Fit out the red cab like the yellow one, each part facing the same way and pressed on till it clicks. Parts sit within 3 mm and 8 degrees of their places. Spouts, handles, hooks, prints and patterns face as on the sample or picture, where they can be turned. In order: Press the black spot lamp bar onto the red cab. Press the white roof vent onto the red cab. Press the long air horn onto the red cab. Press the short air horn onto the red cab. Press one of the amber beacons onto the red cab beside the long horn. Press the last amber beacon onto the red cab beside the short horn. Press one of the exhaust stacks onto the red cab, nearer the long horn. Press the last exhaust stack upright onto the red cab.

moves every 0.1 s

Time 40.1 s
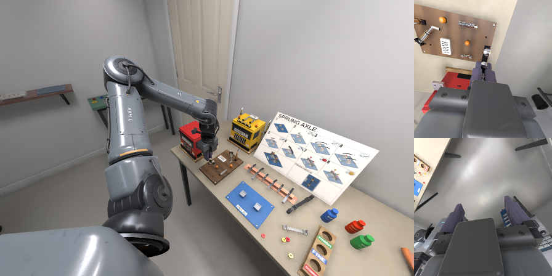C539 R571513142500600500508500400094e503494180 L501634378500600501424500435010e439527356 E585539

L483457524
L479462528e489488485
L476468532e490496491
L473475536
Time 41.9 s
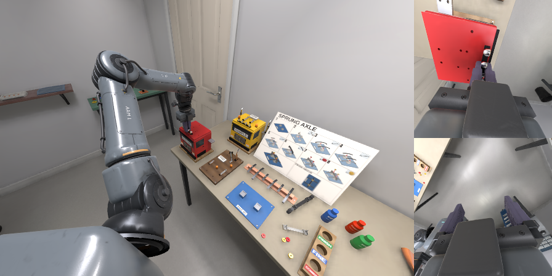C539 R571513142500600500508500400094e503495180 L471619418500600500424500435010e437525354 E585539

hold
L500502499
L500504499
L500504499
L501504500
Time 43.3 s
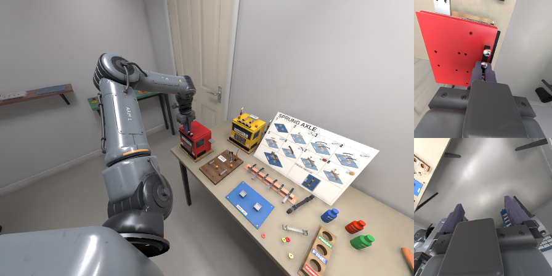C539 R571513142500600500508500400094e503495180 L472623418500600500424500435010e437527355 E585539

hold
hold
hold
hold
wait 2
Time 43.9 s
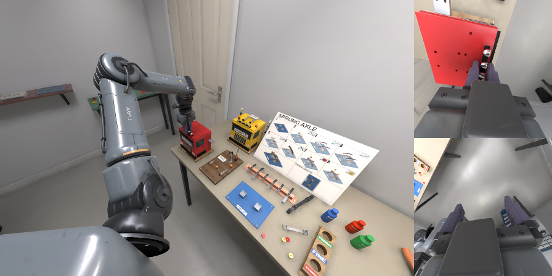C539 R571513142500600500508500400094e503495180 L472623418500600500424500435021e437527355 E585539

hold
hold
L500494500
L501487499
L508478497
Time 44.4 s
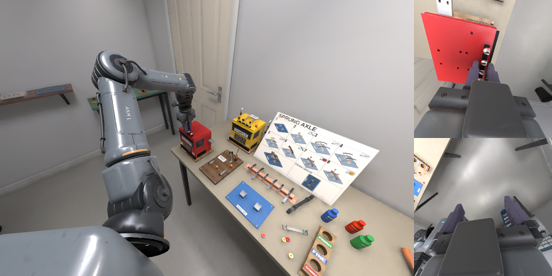C539 R571513142500600500508500400094e503495180 L472619418500600500424500435021e437525354 E585539

L517475494500500500524
L532484489
L544497485
L548508484
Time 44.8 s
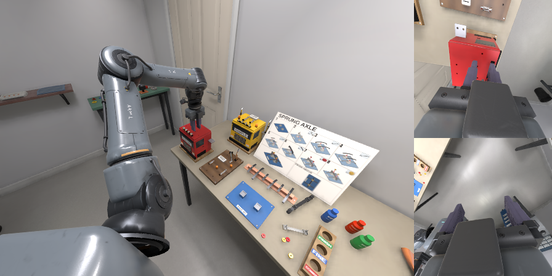C539 R571513142500600500508500400094e503495180 L488614412500600501424500435034e441523354 E585539

L548515484
L546521484
L544525485
L541530486
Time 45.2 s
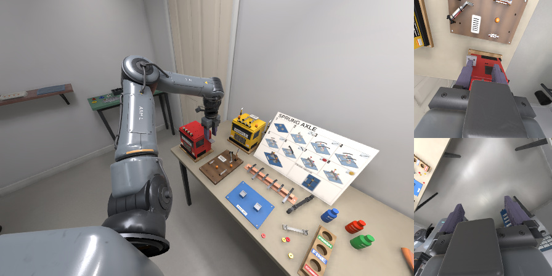C539 R571513142500600500508500400094e503495180 L508624405500600500424500435045e450529360 E585539

L538534487
L534538489
L529541491
L521543493
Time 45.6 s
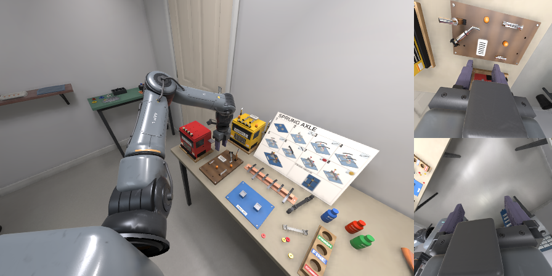C539 R571513142500600500508500400094e503495180 L522641401500600500424500435045e460541368 E585539

L513542495
L506533498
L502523500
L501513500e503504501
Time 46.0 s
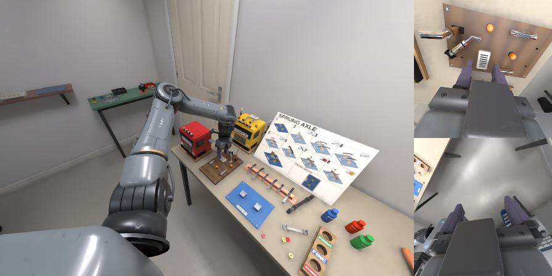C539 R571513142500600500508500400094e503495180 L524654400500600500424500435045e464551371 E585539

L500507500e502501500
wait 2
L500500500
hold
L500501499
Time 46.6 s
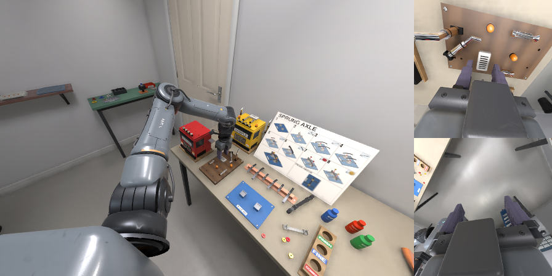C539 R571513142500600500508500400094e504495180 L524655400500600500424500435045e464551371 E585539

L500505499
L500510500
L500514500
L500516499
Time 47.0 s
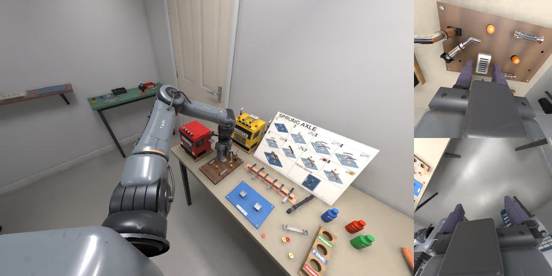C539 R571513142500600500508500400094e503495180 L524659400500600500424500435045e465554372 E585539

L500512499
L499506501
L500502501
hold
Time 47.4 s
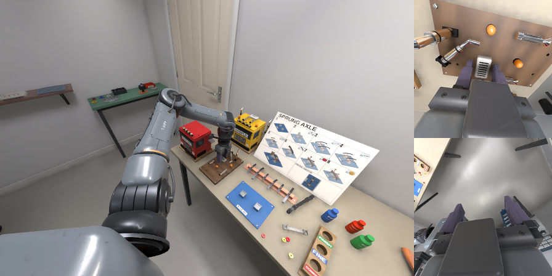C539 R571513142500600500508500400094e503495180 L524663400500600500424500435045e465556373 E585539

hold
L500500500500500500460
L500500500500500500460
L500500500500500500460
hold
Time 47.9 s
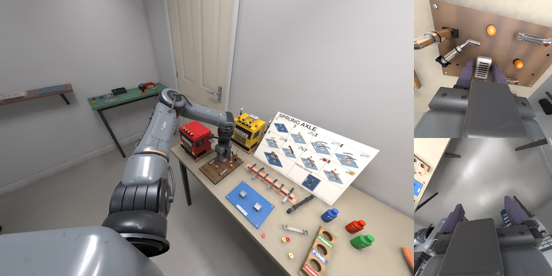C539 R571513142500600500508500400094e503495180 L524663399500600500424500435037e465556373 E585539

L500500500500500500463
hold
hold
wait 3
L500495500
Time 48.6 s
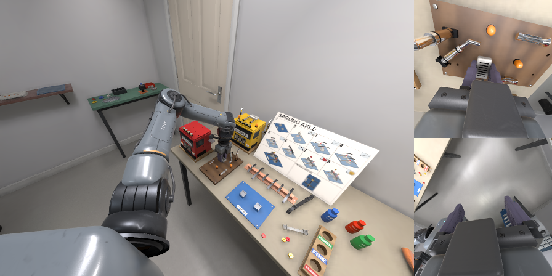C539 R571513142500600500508500400094e503495180 L524663399500600500424500435029e465556373 E585539

L499489500
L497480500501499503500
L494472500503498507500
L490461502505498510500
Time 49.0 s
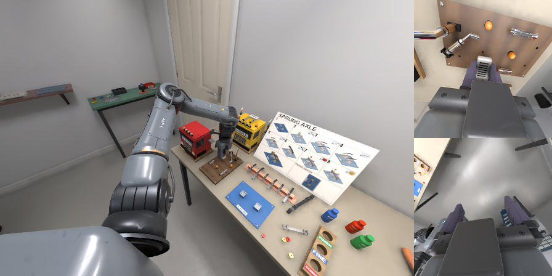C539 R572513142500600500508500400094e504495180 L522652399493600504425497434029e466551371 E585539

L485453504507498512500e513461487
L483450508507500512500e517452481
L482450511505502511500e517452476
L480453517503503507500e509461477
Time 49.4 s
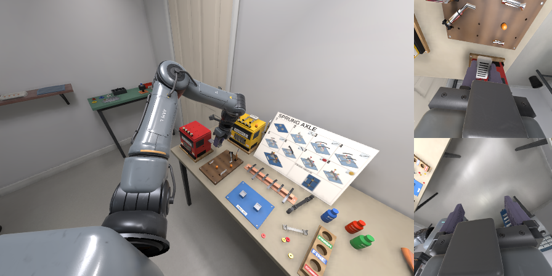C539 R571513142500600500508500400094e503495180 L515630404477597513425492434029e471533364 E585539

L478457523501505504500
L475466530498507500500
L474475535496507495500
L473486538494505491500
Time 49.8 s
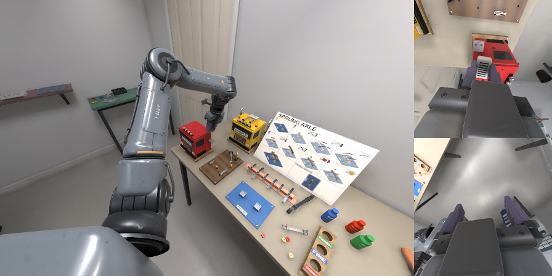C539 R571513142500600500508500400094e503495180 L504616418482598511419492442029e467524359 E585539

L472494540493502488500
L472500537493497488500
L475503531495493490500
L483506521497493494500
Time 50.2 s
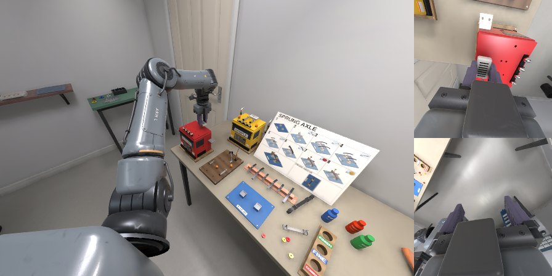C539 R571513142500600500508500400094e503495180 L492617433498600501422499437029e461531363 E585539

L491508510499495497500
L496507504
L499505501
hold
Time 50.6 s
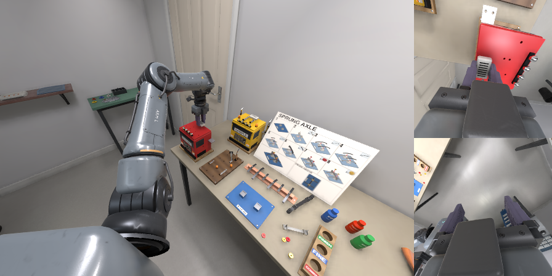C539 R571513142500600500508500400094e504495180 L491619435500600501424500435029e461534365 E585539

hold
L500500500
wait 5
L500502500
L500504499
L500504499
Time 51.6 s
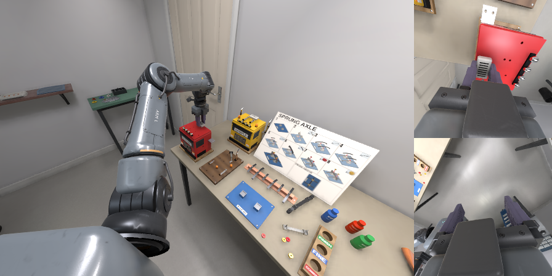C539 R571513142500600500508500400094e504495180 L491620434500600501424500435029e460534365 E585539

L500504500
L500504501
L500505500
L500506499
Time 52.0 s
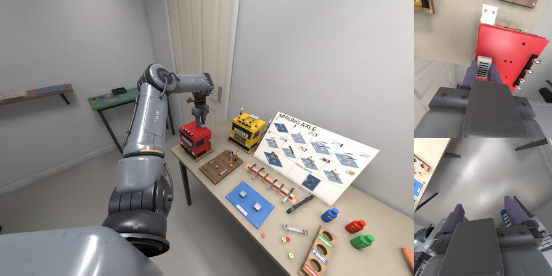C539 R571513142500600500508500400094e504495180 L491622434500600501424500435029e460535365 E585539

L500506499
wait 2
L500508498
L500509498
L499511497
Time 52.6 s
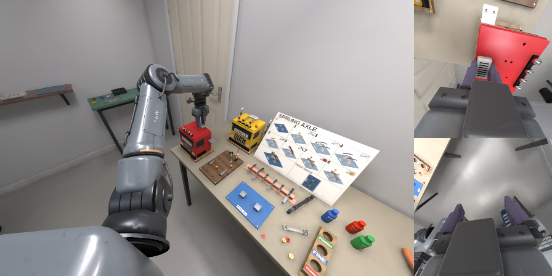C539 R571513142500600500508500400094e503495180 L491622434500600501424501435029e459535365 E585539

L499512497
L499512497
hold
hold
L500507498
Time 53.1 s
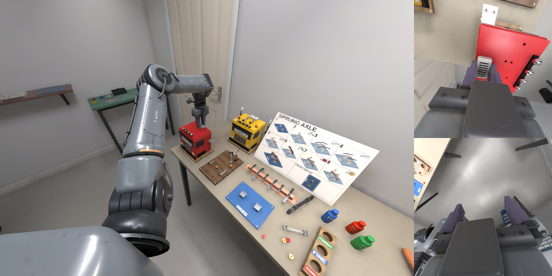C539 R571513142500600500508500400094e503495180 L491622434500600501424500435029e459535365 E585539

L500502499499500501511
L500501500
L500501500500500500500
hold
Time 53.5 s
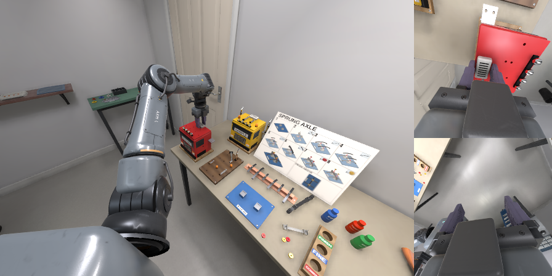C539 R571513142500600500508500400094e504495180 L491622434500600500424500435040e460535365 E585539

hold
hold
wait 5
L499500500
hold
